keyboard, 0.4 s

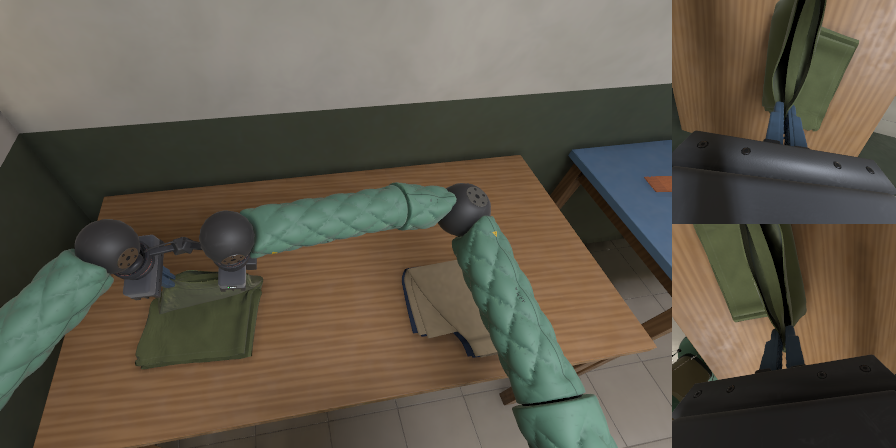R -192 695 388, -14 97 20, -10 -22 97, 7. L -333 691 370, 6 97 24, 13 23 -97, 4. Base. Camera 913, 3 79 61, 100 -3 0

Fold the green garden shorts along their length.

R> d5 f29 s42 i4 j1 L> d5 f29 s43 i5 j1 x4
